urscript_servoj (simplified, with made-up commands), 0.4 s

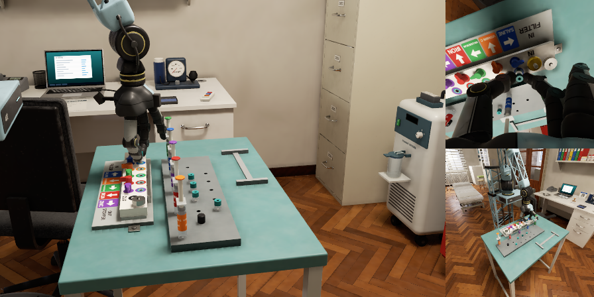R joints 48 26 34 136 -27 24 -56, 485 -120 71, 2 6 -100, 44 89 6, 10, tips 0 -19 175, 30 109 169, 0 15 178, -30 108 169. Torso joints 523. Camera 395 -1228 466, 25 91 -34, 96 -27 -1
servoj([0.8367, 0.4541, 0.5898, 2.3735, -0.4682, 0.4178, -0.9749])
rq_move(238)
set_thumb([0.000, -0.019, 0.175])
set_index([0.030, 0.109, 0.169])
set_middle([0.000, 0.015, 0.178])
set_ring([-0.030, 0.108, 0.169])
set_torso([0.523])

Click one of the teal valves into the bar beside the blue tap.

servoj([0.8234, 0.4646, 0.5747, 2.3738, -0.4800, 0.4062, -0.9644])
rq_move(255)
set_thumb([0.000, -0.004, 0.169])
set_index([0.030, 0.115, 0.165])
set_middle([0.000, -0.010, 0.166])
set_ring([-0.030, 0.109, 0.168])
